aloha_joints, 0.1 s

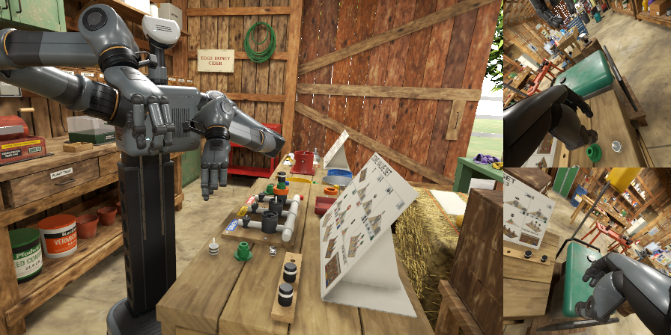R joints 99 89 -83 114 87 -61 42, 610 -246 335, 1 0 -100, 99 17 1, 39, tips 17 18 123, 26 75 124, 6 74 124, -13 40 67. L joints 55 33 -53 118 41 -84 48, 519 -64 182, 0 0 -100, -83 56 0, 13, tips 16 -26 124, 25 -67 125, 6 -44 75, -13 -40 67. Torso joints 665. Base. Camera 1122 -435 431, -74 62 -25, 63 77 4
[0.963, 0.575, -0.931, 2.063, 0.720, -1.467, 0.835, 0.13, 0.016, -0.026, 0.124, 0.025, -0.067, 0.125, 0.006, -0.044, 0.075, -0.013, -0.040, 0.067, 1.721, 1.546, -1.446, 1.991, 1.523, -1.069, 0.727, 0.41, 0.017, 0.018, 0.123, 0.026, 0.075, 0.124, 0.006, 0.074, 0.124, -0.013, 0.040, 0.067, 0.665, 0.000, 0.000, 0.000]

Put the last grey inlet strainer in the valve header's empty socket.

[0.947, 0.577, -0.944, 2.061, 0.702, -1.451, 0.834, 0.13, 0.017, -0.026, 0.124, 0.025, -0.067, 0.125, 0.006, -0.044, 0.074, -0.013, -0.040, 0.066, 1.721, 1.545, -1.446, 1.990, 1.523, -1.068, 0.726, 0.41, 0.017, 0.019, 0.123, 0.026, 0.074, 0.124, 0.006, 0.074, 0.124, -0.013, 0.040, 0.066, 0.665, 0.000, 0.000, -0.001]
